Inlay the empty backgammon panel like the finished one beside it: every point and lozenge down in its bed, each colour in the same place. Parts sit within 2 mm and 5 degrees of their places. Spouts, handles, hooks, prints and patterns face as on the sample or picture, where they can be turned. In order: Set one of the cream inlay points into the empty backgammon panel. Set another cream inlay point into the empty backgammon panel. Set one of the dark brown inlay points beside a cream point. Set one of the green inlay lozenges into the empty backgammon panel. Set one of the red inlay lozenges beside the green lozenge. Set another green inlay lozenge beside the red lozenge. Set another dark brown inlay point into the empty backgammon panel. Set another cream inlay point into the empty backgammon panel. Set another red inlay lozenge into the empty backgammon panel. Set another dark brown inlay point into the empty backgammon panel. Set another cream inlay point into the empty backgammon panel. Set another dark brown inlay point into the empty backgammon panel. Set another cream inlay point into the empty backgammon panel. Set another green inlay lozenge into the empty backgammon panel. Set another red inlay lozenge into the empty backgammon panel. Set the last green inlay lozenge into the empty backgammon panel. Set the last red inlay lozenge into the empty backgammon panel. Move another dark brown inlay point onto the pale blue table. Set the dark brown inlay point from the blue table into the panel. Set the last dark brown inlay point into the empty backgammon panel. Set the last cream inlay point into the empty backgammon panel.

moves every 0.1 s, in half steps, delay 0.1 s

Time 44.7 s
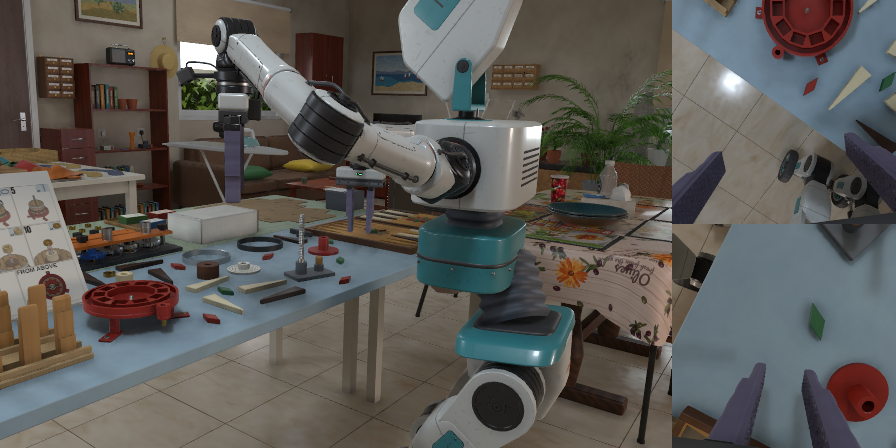C511 R518585656500600500405500531040e582522698 L455540515500600500490500599128e495507462

R485492400498532499500e431484472
R485494400498532501500e429488465
R484496402499530502500e427490458
R484496402500530500500e428488455
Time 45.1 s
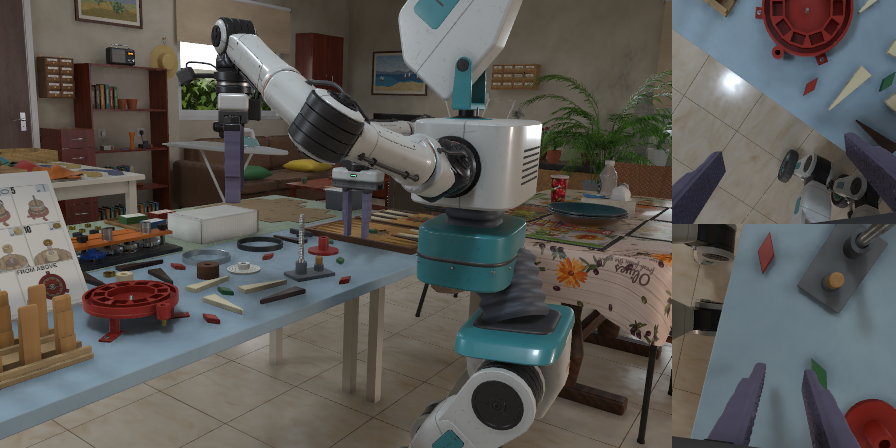C511 R514584632500600501416499555040e561518689 L455540515500600500490500599128e495506461

R484498402498530499500e428488446
R484504402498530499500
R486524409498532499500
R489544422499530502500
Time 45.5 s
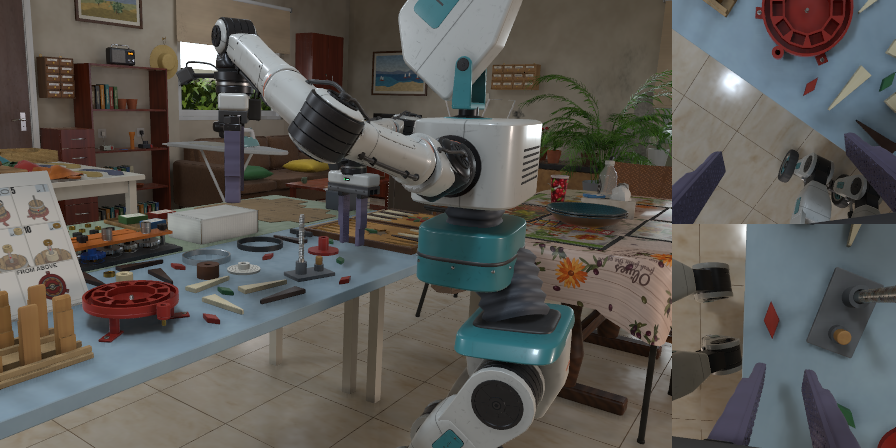C511 R510586611501600501431500573040e546517676 L455540515500600500490500599128e495506461

R493552450499524502500
R496550476498518501500
R498538493498512501500
R498522499
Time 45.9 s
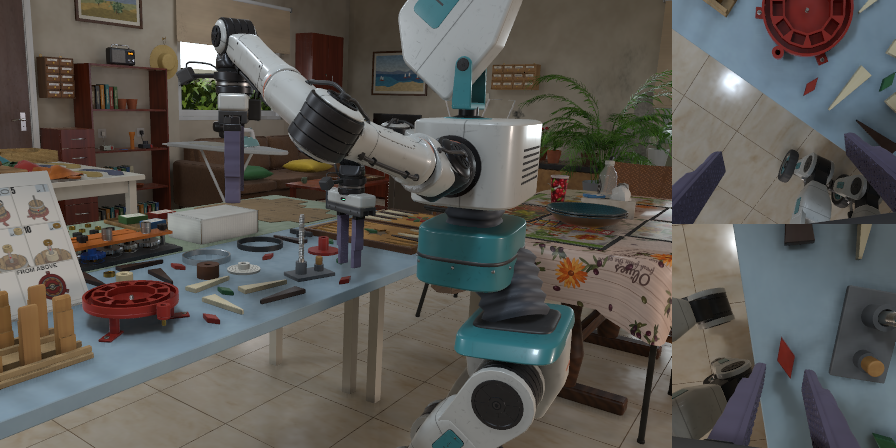C511 R509596603500600500443500582040e541522671 L455540516500600500490500600128e495506461

R500508500500502500500
R500502500
hold
hold
R498512499500500500496
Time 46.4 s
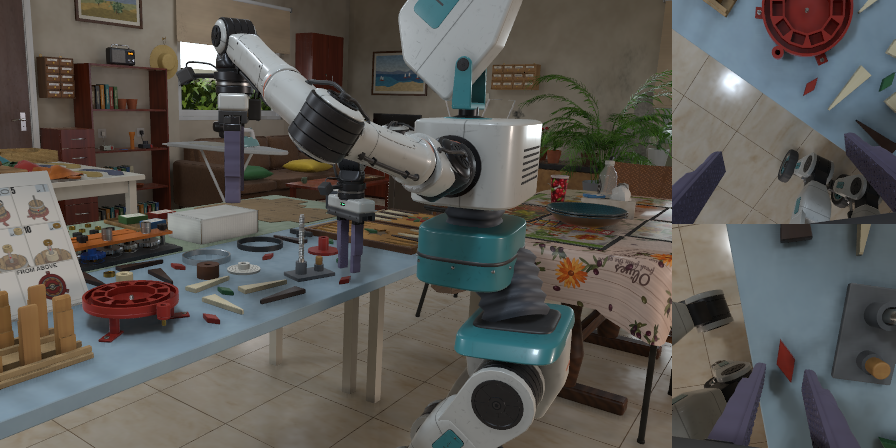C511 R509597603500600500443500582040e541523671 L455540515500600500490500599128e495506461

R498524499
R500524500
R500518500
R500512500
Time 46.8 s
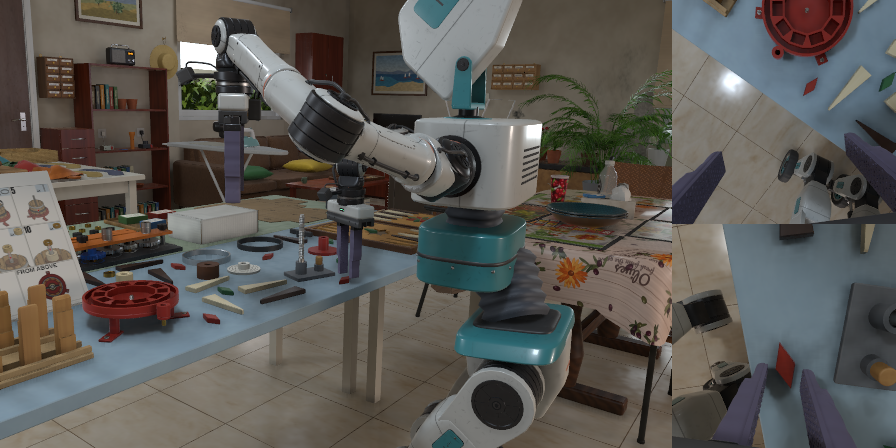C511 R509602603500600500443500582036e540526671 L455540515500600500490500599128e495506461

R500508500
R500504500
R500502500
R500500500500500500477
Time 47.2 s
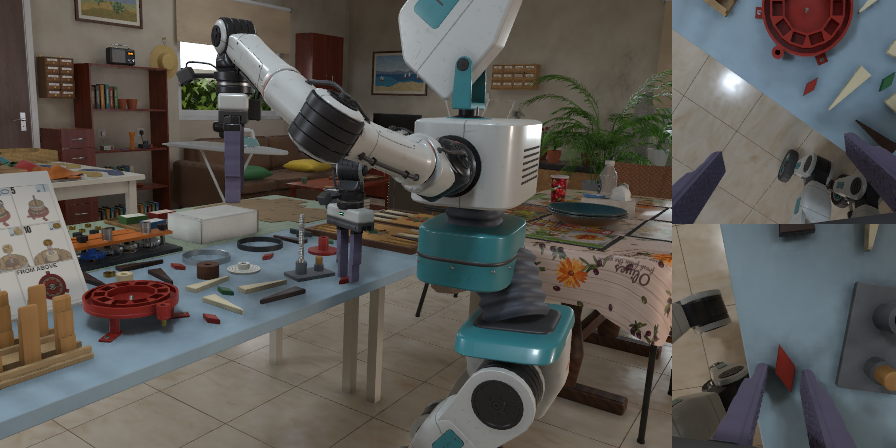C511 R509603603500600500443500582036e540526671 L455540515500600500490500599128e495506461

hold
hold
hold
hold
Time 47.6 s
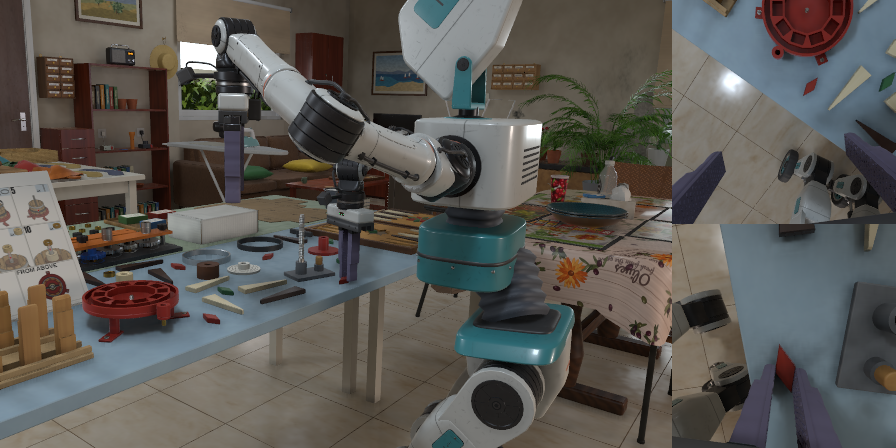C511 R509603603500600500443500582020e540526671 L455540515500600500490500599128e495506461

hold
hold
R500500500500500500490
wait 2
R500482500e503484505
R501458502500498500500e505472505
R504432509500494500500e510460509
R509418521500490500500
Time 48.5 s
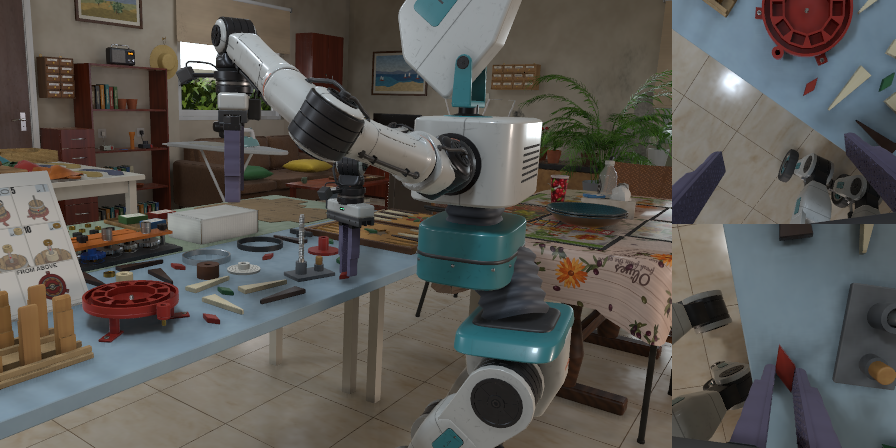C511 R509597604500600500442500582020e541521672 L455540515500600500490500599128e495507461

R519428549500488500500
R533454576501486498500
R536480593501486498500
R536498600501486498500
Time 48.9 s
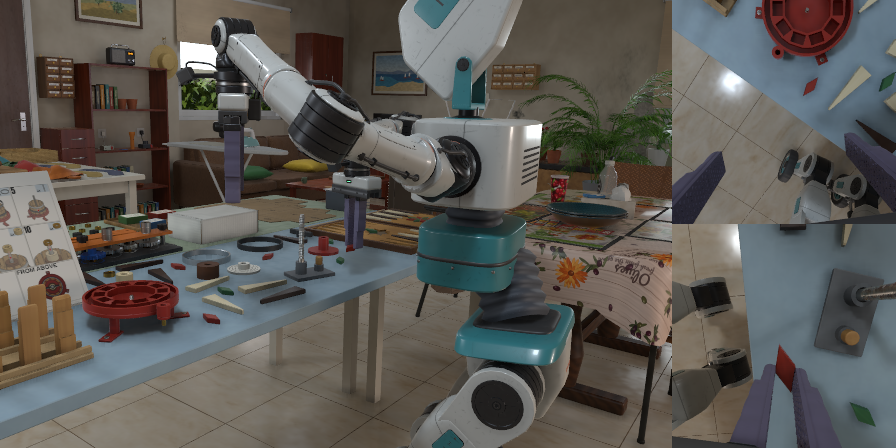C511 R514583616499600500435500576020e554516684 L455540515500600500490500599128e495506461

R538506602501486498500e591508561
R535506604501486498500e595510554
R533506605502486501500e596512544
R531508604502486501500e596512536
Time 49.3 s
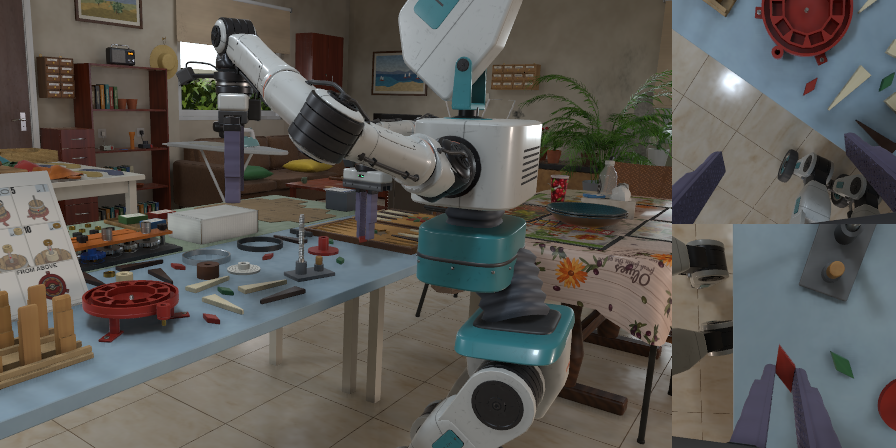C511 R521584636500600499428500569020e570518694 L455540515500600500490500599128e495507461

R529510604501486498500e594512529
R526510607501486498500e584510518
R523508608502484501500
R522508606502484501500
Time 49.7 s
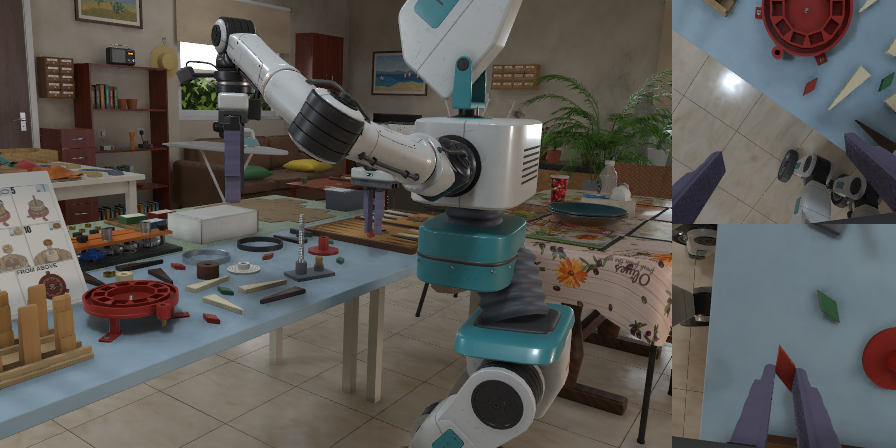C511 R529586662500600499420501560020e596522701 L455540515500600500490500599128e495507461

R520508605502486501500
R517508607502486501500
R515506608502486501500
R513506608502486501500
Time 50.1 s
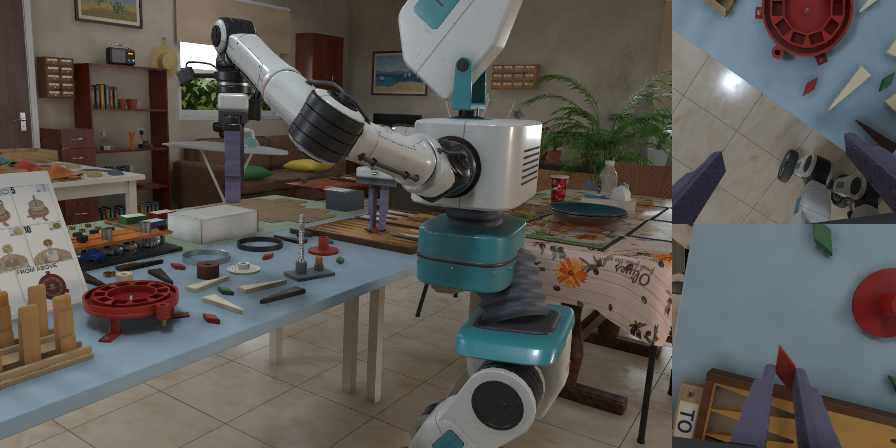C511 R533588686500600499414500551020e608524701 L455540515500600500490500599128e495507461

R511506609502484501500
R509506608502484499500e509496498
R509506608502486499500
R504506609502486501500
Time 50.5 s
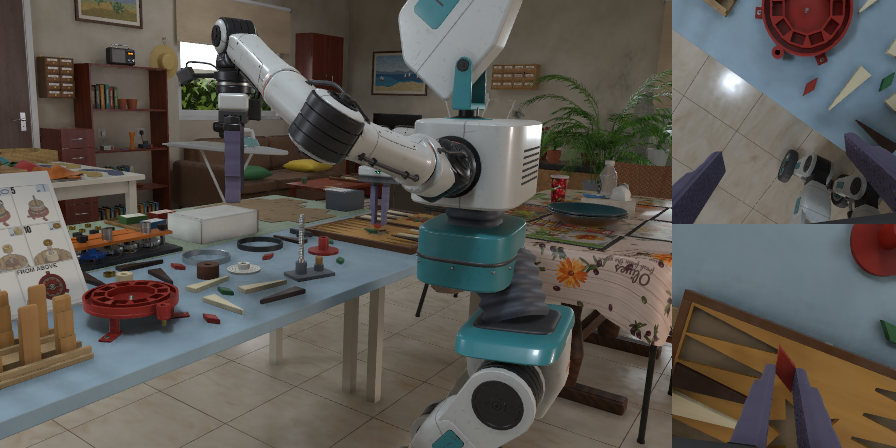C511 R536589710500600499409501541020e610524701 L455540515500600500490500600128e495506461

R503512607502486501500
R501516600502486501500
R498520579502488501500
R497522555502490501500
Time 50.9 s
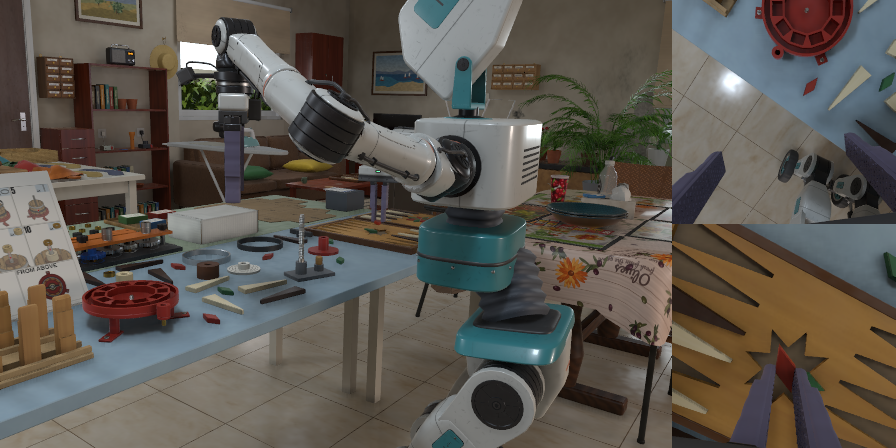C511 R537592730500600499405501532020e606525701 L455540515500600500490500599128e495506461

R496520530
R497516512502498501500
R497510503502498501500
hold
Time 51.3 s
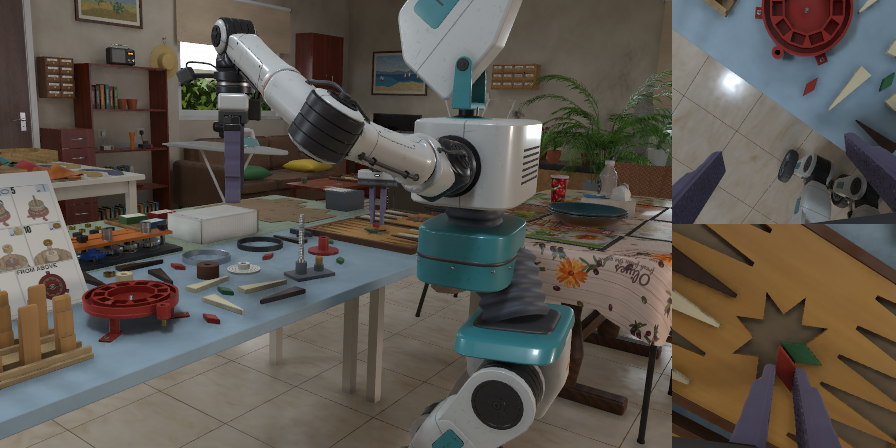C511 R537596738500600500404501528020e602527701 L455540515500600500490500599128e495506461

hold
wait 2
R500500500
R500504500
R500508500
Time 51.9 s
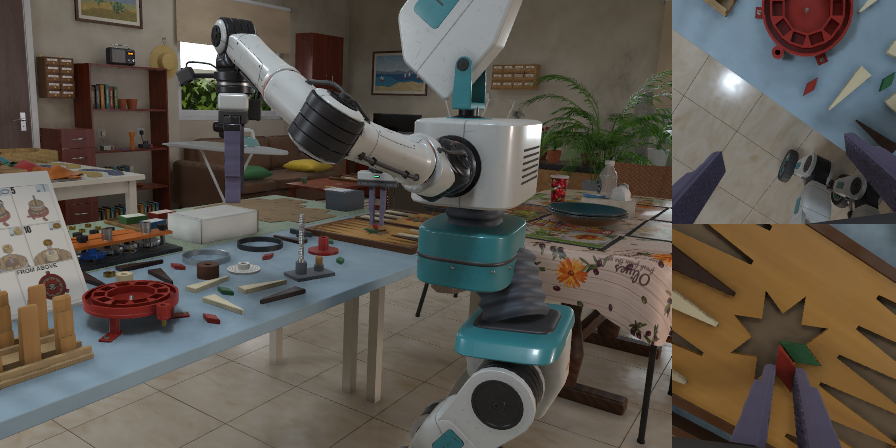C511 R536597738500600500404500527020e602527701 L455540515500600500490500599128e495506461

R500508500
R500508500
R500510500
R500510500
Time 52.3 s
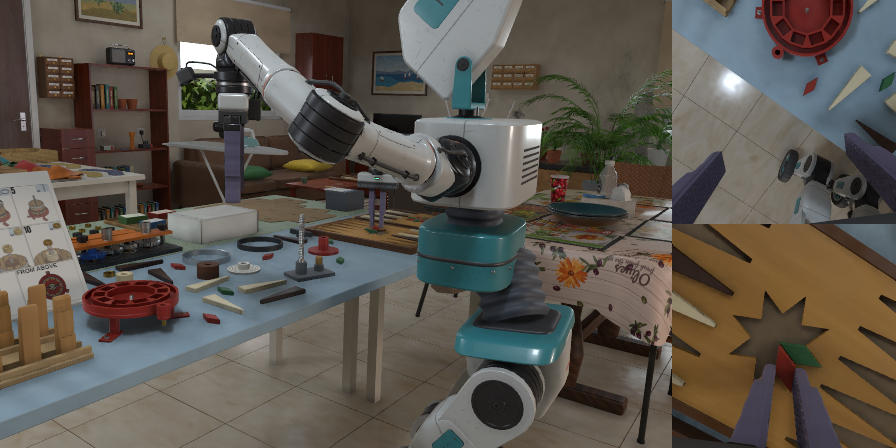C511 R536598739500600500404500527020e601527701 L455540515500600500490500599128e495506461

R500508500500500500510
R500506500500500500506
hold
hold
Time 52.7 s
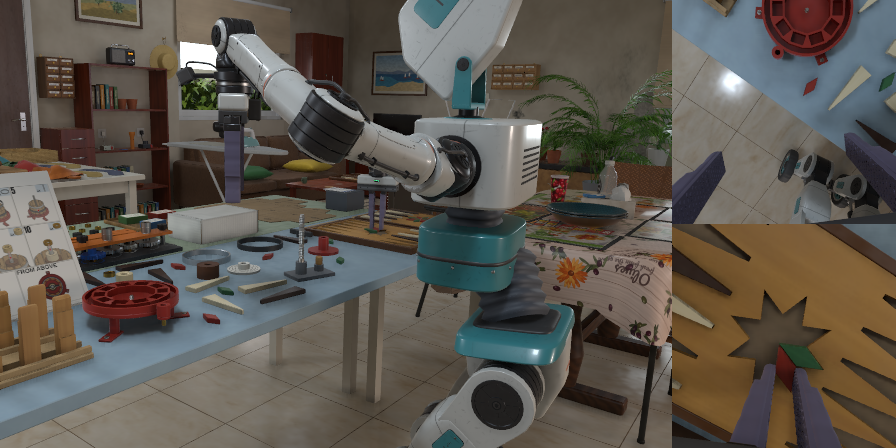C511 R536600739500600500404500527020e601528701 L455540515500600500490500599128e495506461

hold
hold
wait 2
R500488500
R501476498
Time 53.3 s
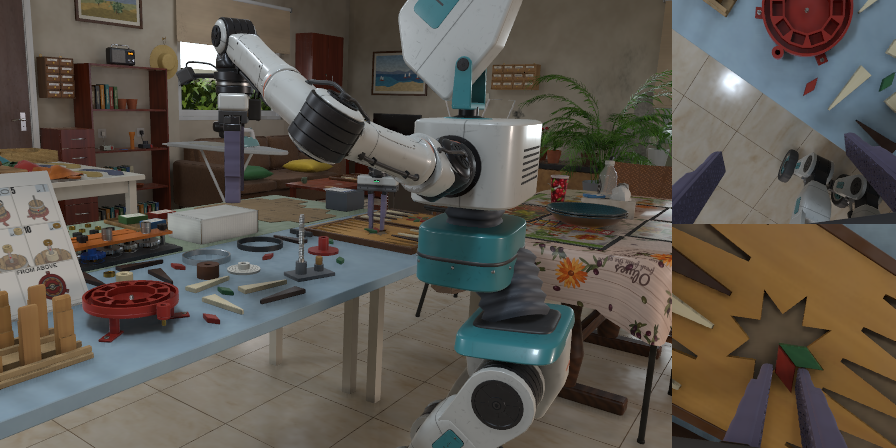C511 R536600738500600500404500527026e601528701 L455540515500600500490500599128e495506461

R497470489e506486502
R493468475500500500514e504484499
R482470447e509486498
R475476420
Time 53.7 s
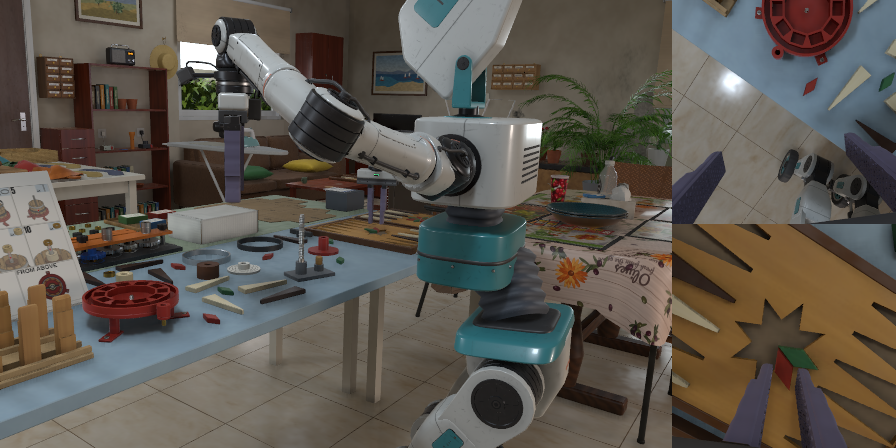C511 R535593734500600500404500527026e603525701 L455540515500600500490500599128e495506461

R470480406
R467486403498502499500
R466490401
R466490401
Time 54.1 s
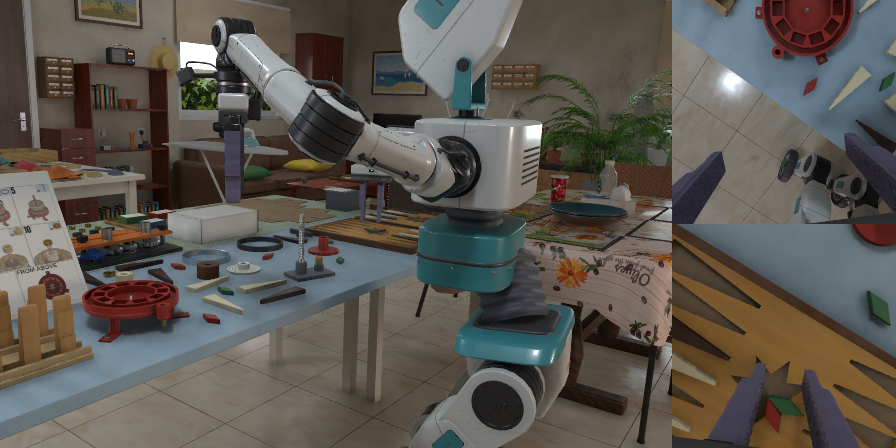C511 R529589717500600501404500528040e603524701 L455540515500600500490500599128e495506461

R466490401e471488498
R466488401
R466486401
R466486401
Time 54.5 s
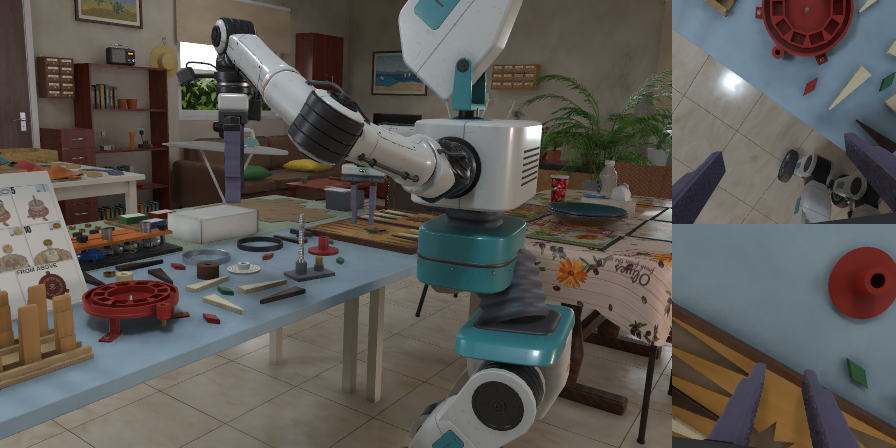C511 R521587695500600500404500528040e596522701 L455540515500600500490500599128e495507461

R468488401500502500500
R468488401
R466492401
R465500403e433488479
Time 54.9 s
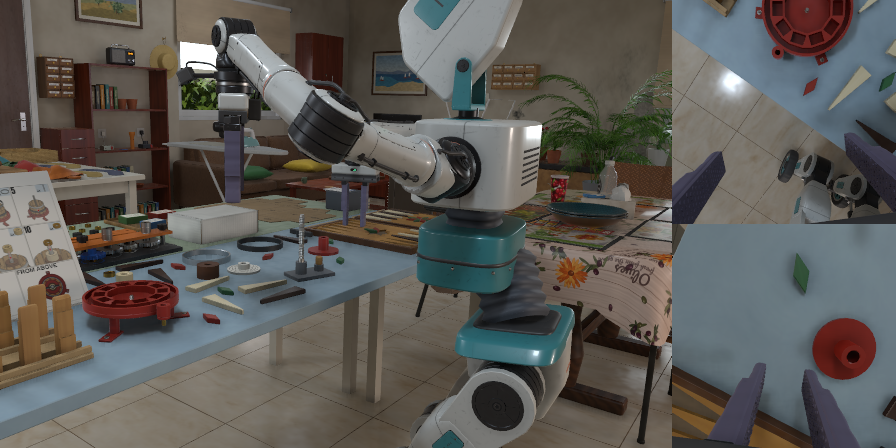C511 R513584670500600501404500529040e580521698 L455540515500600500490500599128e495507461

R469522410
R474542422
R483554449
R492552477
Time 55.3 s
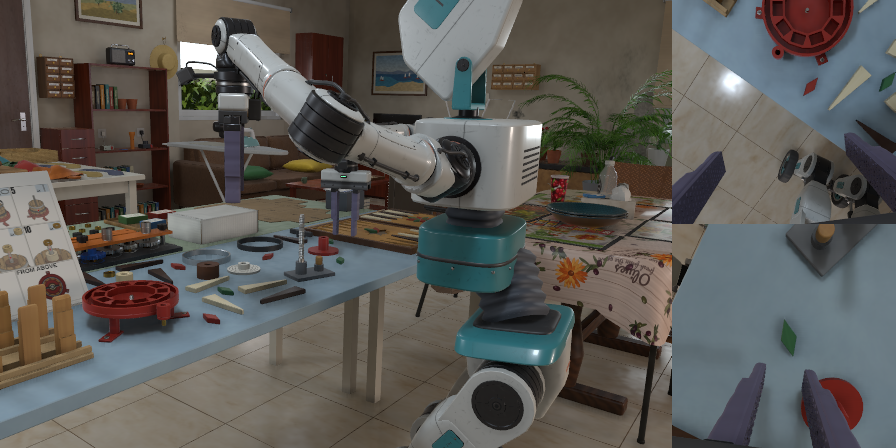C511 R507590652500600501404500529040e568523693 L455540515500600500490500599128e495507461

R498536493
R499520498
R500510500
hold
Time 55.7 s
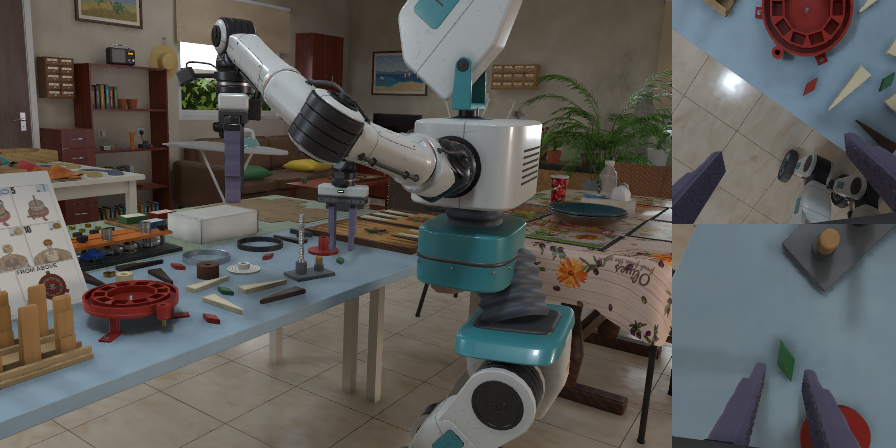C511 R506597650500600500404500529040e567525693 L455540515500600500490500599128e495506461

hold
hold
R498512499500502500497
R498524501
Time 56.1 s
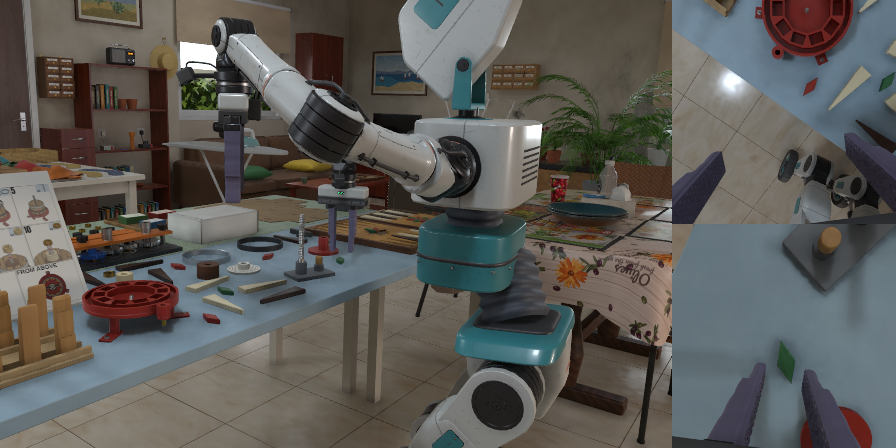C511 R506597650500600500404500529040e567526693 L455540515500600500490500599128e495506461

R499526502
R500518500
R500512500
R500508500
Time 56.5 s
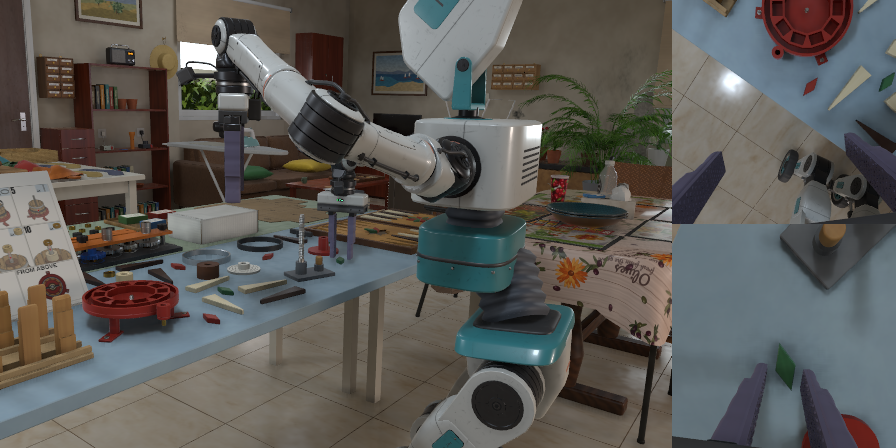C511 R506603650500600500405500530037e567528693 L455540515500600500490500599128e495506461

hold
hold
R500500500500500500476
hold
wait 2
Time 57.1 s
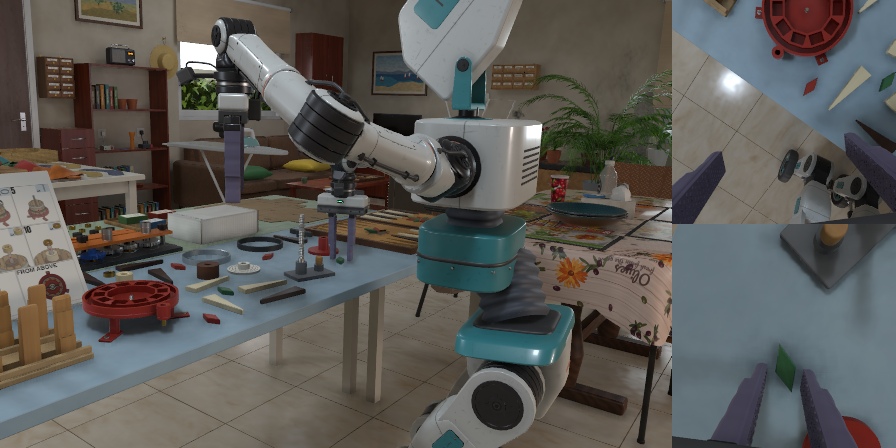C511 R506603650500600500405500530037e567528693 L455540515500600500490500599128e495506461

hold
hold
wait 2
R500480500500502500490
R499458502500506500500
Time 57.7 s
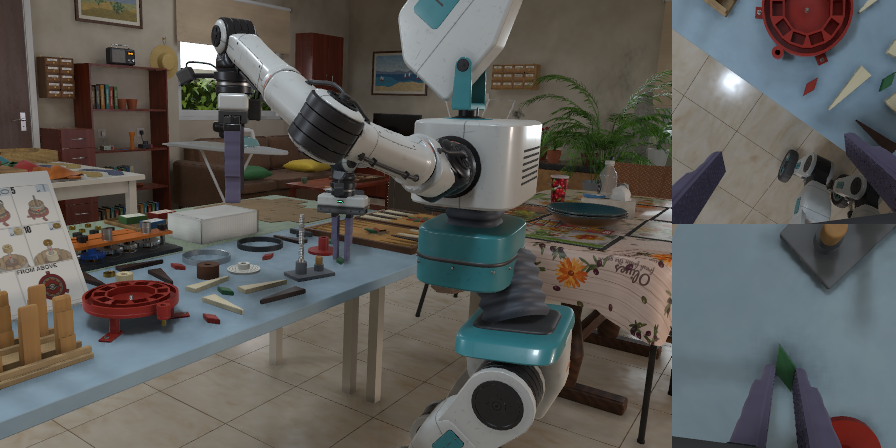C511 R506603650500600500405500530020e567528693 L455540515500600500490500599128e495507461

R504432509500510500500e511466505
R509418521500514500500e519456507
R519430543500518500500
R529456566498520499500
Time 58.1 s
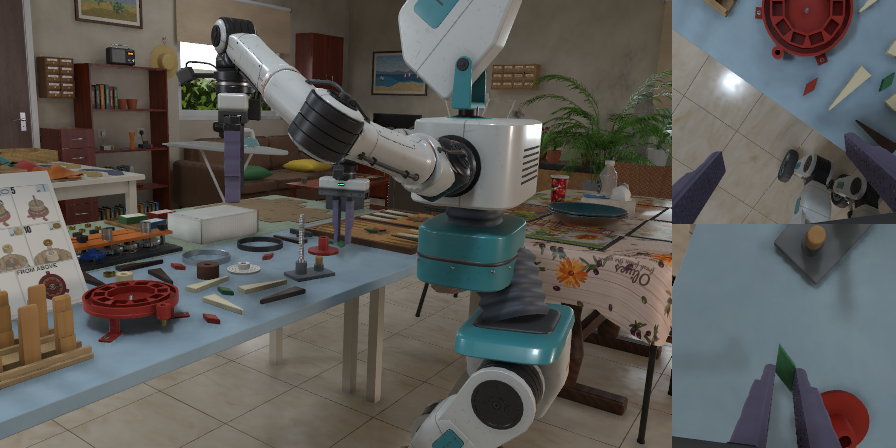C511 R507587654499600500408499538020e572520695 L455540515500600500490500599128e495506461

R537482583498520499500
R539500588501520498500
R539510590502520499500
R539512590502520499500
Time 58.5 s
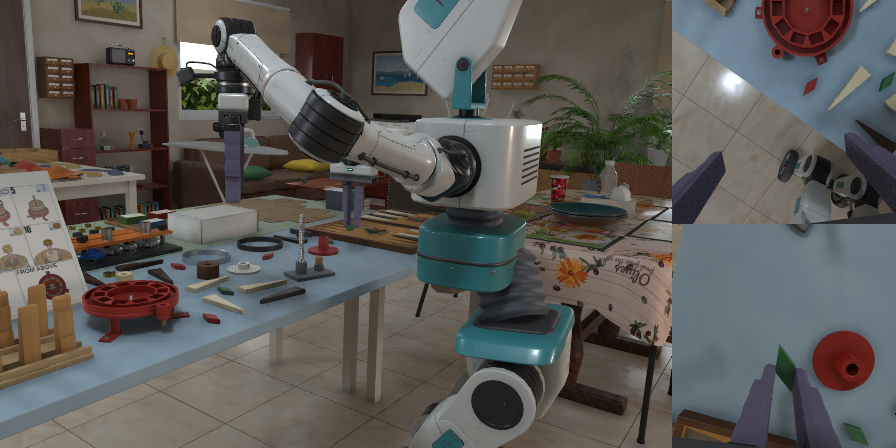C511 R515584672500600499415500552020e587522700 L455540515500600500490500599128e495506461

R538512592500520500500e562502509
R538512592500520500500
R537512589502520501500
R537512589502520499500
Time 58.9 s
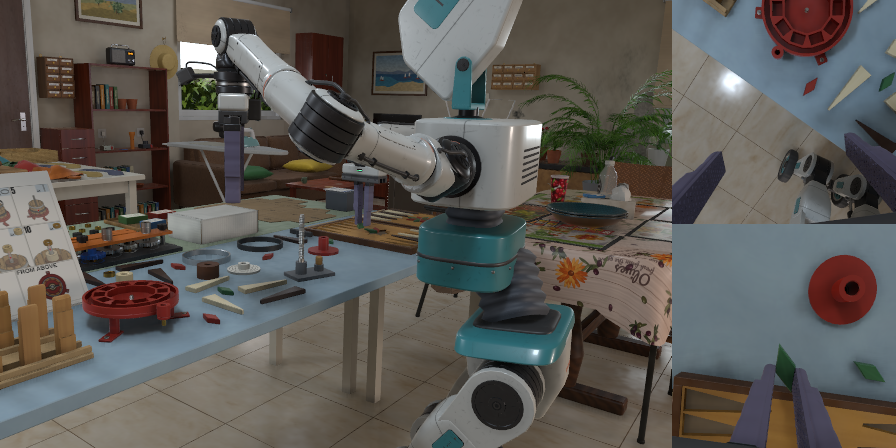C511 R523587689500600499423500563020e597522701 L455540515500600500490500599128e495506461

R539510590500520500500
R539510590500520500500
R539508590502520501500
R539508590502520499500
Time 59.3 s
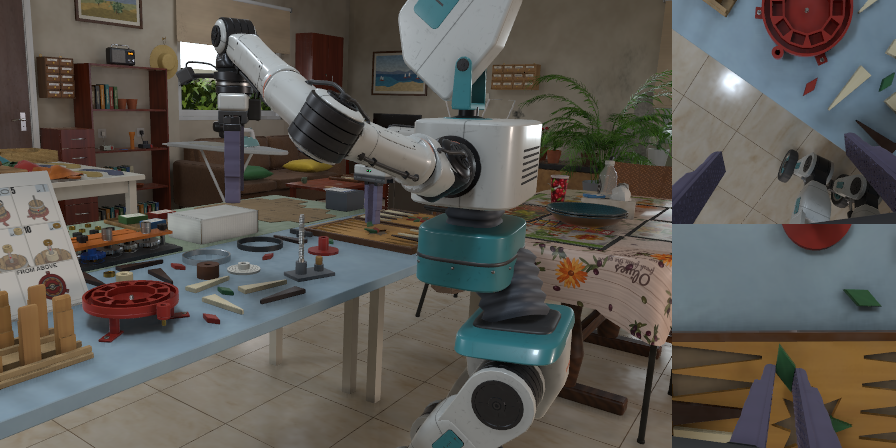C511 R533589712500600499435501576020e608525701 L455540515500600500490500599128e495506461

R537512589502522501500e515498498
R536516587502520501500
R530520571502516501500
R521524550500512500500
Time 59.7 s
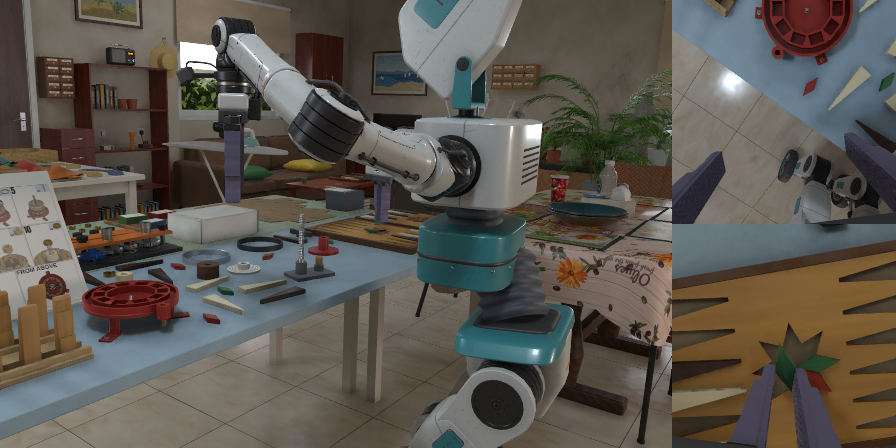C511 R540592729500600499446500584020e610525701 L455540515500600500490500600128e495506461

R511520526502508499500
R504516509502504499500
hold
R499502502
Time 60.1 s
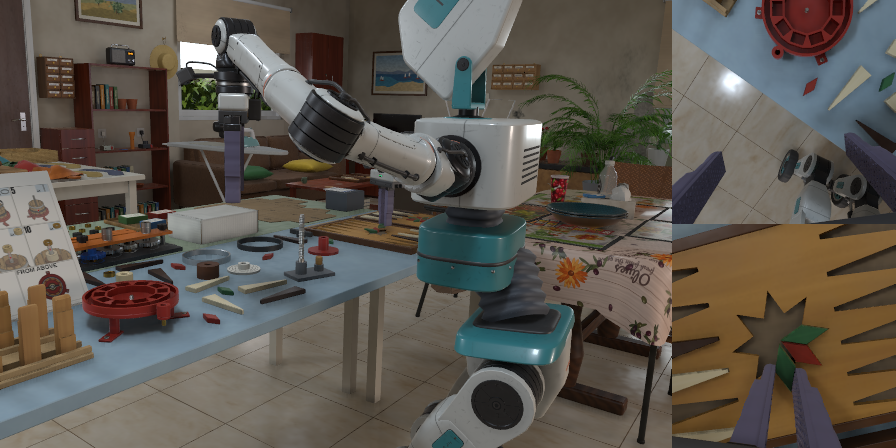C511 R543596736500600500452500587020e609526701 L455540515500600500490500599128e495506461

R500500500
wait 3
R500502500
R500504500
R500508500
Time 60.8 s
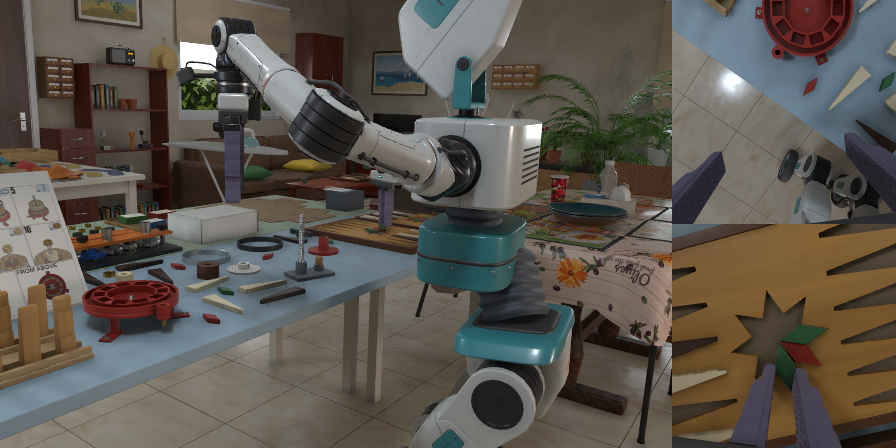C511 R543597736500600500451500587020e609526701 L455540515500600500490500599128e495506461

R500510500
R500510500
R500508500
R500508500
